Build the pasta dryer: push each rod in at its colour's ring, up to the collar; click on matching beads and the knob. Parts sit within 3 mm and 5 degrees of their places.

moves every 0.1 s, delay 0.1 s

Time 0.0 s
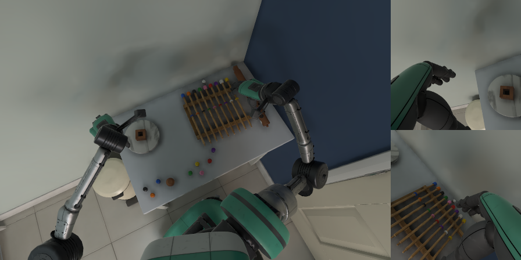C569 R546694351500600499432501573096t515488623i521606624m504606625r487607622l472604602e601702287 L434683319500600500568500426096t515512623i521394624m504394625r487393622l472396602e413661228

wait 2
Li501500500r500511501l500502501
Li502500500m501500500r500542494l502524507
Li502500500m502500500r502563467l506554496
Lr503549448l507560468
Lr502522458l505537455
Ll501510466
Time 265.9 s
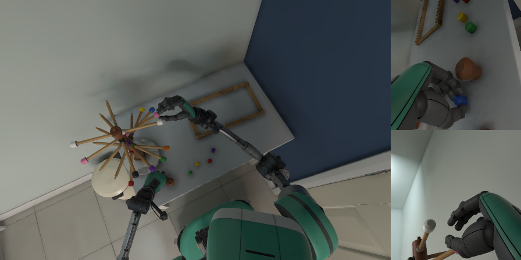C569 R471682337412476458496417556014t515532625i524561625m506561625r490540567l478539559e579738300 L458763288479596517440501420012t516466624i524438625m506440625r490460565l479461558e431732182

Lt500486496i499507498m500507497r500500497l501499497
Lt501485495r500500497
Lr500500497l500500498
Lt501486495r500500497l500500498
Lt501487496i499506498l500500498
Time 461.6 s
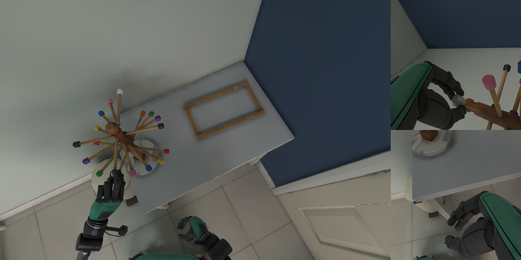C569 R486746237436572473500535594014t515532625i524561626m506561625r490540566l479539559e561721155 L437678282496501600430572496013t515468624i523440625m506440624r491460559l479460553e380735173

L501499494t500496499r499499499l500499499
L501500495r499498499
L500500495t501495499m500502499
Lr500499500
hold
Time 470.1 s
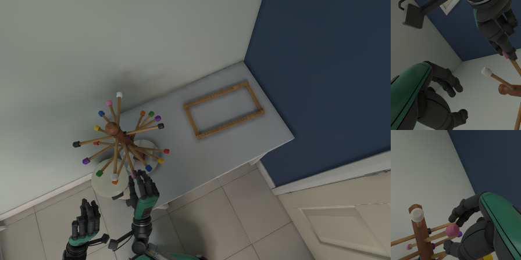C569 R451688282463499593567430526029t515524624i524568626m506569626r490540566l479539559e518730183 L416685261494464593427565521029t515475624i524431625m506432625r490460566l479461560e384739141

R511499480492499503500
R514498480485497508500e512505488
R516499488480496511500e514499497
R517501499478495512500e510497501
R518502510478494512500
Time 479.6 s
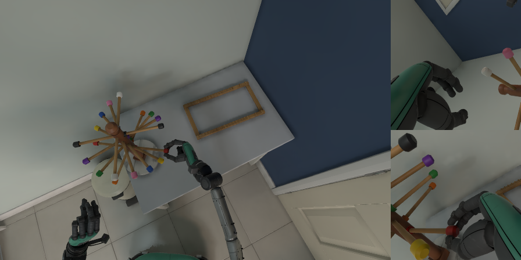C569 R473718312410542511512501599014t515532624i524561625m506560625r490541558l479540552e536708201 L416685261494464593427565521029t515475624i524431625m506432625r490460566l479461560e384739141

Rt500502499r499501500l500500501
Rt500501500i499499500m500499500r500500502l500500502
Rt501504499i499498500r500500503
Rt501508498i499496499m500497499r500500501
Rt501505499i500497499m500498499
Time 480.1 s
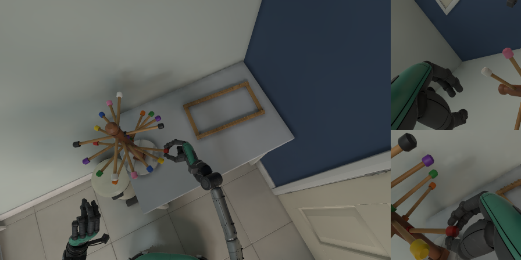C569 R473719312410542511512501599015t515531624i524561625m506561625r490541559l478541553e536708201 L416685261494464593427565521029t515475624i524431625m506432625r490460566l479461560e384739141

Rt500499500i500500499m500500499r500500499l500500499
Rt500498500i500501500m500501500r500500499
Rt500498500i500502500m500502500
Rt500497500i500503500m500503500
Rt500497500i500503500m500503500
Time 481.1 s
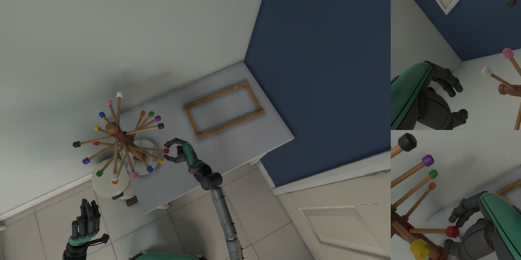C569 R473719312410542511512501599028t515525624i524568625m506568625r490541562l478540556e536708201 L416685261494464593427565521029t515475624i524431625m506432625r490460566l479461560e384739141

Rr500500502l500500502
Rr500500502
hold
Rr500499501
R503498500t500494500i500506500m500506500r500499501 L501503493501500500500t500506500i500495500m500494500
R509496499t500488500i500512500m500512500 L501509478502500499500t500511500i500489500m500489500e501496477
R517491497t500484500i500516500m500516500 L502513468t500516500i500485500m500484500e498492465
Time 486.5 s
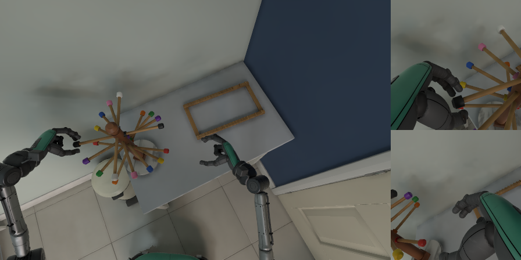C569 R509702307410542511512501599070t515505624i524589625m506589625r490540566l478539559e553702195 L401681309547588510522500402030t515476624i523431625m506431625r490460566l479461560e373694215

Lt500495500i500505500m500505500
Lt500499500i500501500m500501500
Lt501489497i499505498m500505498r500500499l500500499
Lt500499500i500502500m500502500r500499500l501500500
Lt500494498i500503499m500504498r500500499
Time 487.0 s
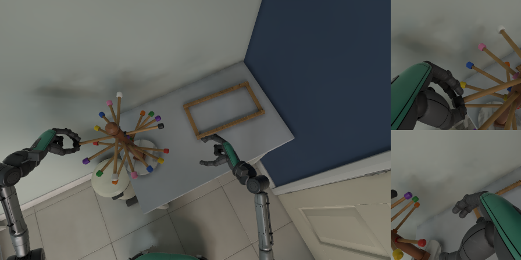C569 R509702307410542511512501599070t515505624i524589625m506589625r490540566l478539559e553702195 L401681309547588510522500402016t515468624i523437625m506437625r490460566l479461559e373694215

Lt501483494i499509497m499509496r500500497l500500498
Lt503472489i498513495m499513494l500500497
Lt503475490i498512496r500500497
Lr500500497l501499498
Lt502478491m500512495l501499498
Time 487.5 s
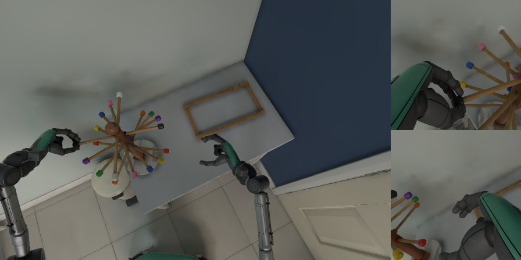C569 R509702307410542511512501599070t515505624i524589625m506589625r490540566l478539559e553702195 L401681309547588510522500402013t515466623i523438625m506438625r490460562l479461556e373694215

Lt502481493i499511497m500511496r500500497l501499498
Lt502483494i499509497m500510496l500500498
Lt501486495i499508497m500509496r500499497l500500498
L500499498t501489496i499506498m500507497l500500498
Lt501491498i499505499m500506498r500499498l500499498
hold
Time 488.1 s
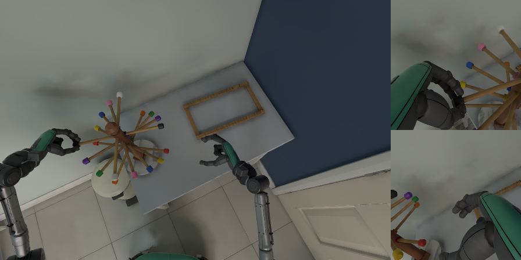C569 R509702307410542511512501599070t515505624i524589625m506589625r490540566l478539559e553702195 L401681308547588510522500402014t516467623i523438625m507438625r490459558l479460552e373694215

Lt500489496i499506498r499499499
Lt500489497i500505499l500499499
Lt500492498i500504499m499504498r500499499
Lt500492498r500499499
Lt500493498i499503499
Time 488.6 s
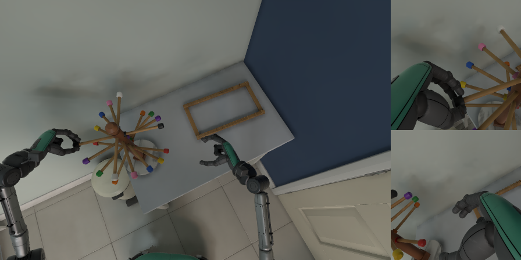C569 R509702307410542511512501599070t515505624i524589625m506589625r490540566l478539559e553702195 L401681308547588510522500402015t515468624i524438625m506438625r490458556l478458551e373694215

Lt500494498m500503499
Lt500497499i500501499m500502499
Lt500499500i501500500m501500500
Lt500501500i500499500m500499500
Lt500501500i500498500m500498500
Lt500502500i500498500m499498500
Lt500503500i500497500m500497500
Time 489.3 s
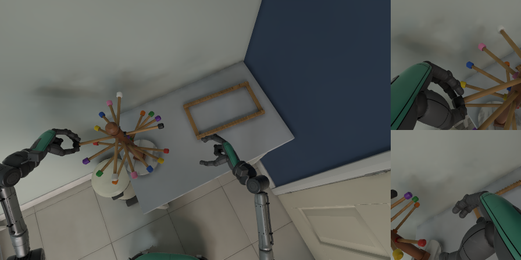C569 R509702307410542511512501599070t515505624i524589625m506589625r490540566l478539559e553702195 L401681308547588510522500402018t515470624i524437625m506436625r490457556l478458551e373694215

Lt500505500i500495500m500496500r500501504l500502503
Ll500501503
Lm500498500r500502507l501502506
Lr500501505l500501504
Lr500500504l500500503
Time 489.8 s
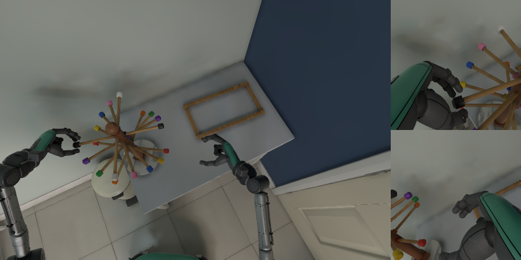C569 R509702307410542511512501599070t515505624i524589625m506589625r490540566l478539559e553702195 L401681308547588510522500402028t515475624i524432625m506432625r490459560l478460555e373694215

Lr500500502l500500502
Lr500500502
hold
Ll501500501
L499496499t500506500i500494500m500494500
L496491498t500512500i500488500m500488500
L491484498t500516500i500484500m500484500l500501501
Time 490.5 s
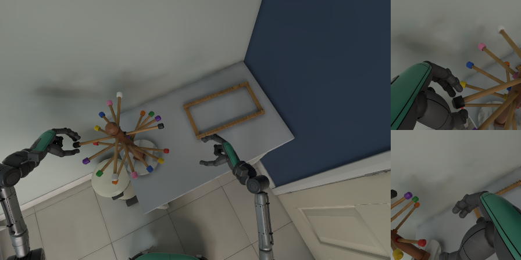C569 R509702307410542511512501599070t515505624i524589625m506589625r490540566l478539559e553702195 L401681308547588510522500402031t515476624i524430625m506430625r490459566l479460559e373694215

L487477497t500516500i500485500m500485500
L484469496t500510500i500491500
L482464495
L481463495
L482464495
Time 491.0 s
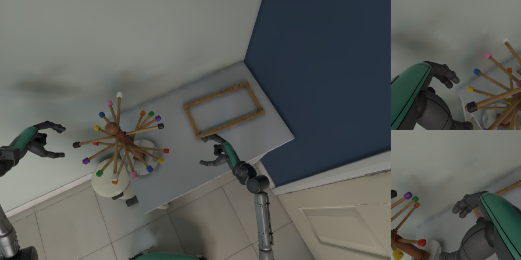C569 R509702307410542511512501599070t515505624i524589625m506589625r490540566l478539559e553702195 L394668307547588510522500402069t515495624i524411625m506411625r490459566l479461560e371685217

L487473496
L494487498
hold
hold
hold
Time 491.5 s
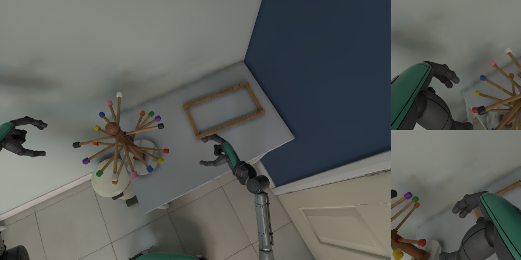C569 R509702307410542511512501599070t515505624i524589625m506589625r490540566l478539559e553702195 L389657305547588510522500402070t515496624i524411625m506411625r490459566l479461560e370677218

hold
hold
hold
hold
hold
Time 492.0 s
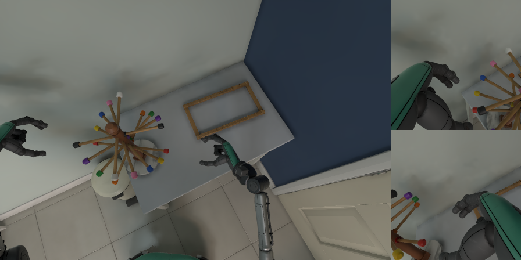C569 R509702307410542511512501599070t515505624i524589625m506589625r490540566l478539559e553702195 L389657305547588510522500402070t515496624i524411625m506411625r490459566l479461560e370677218

hold
hold
hold
hold
hold
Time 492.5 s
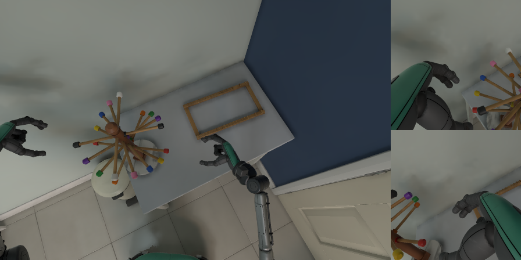C569 R509702307410542511512501599070t515505624i524589625m506589625r490540566l478539559e553702195 L389657305547588510522500402070t515496624i524411625m506411625r490459566l479461560e370677218

done
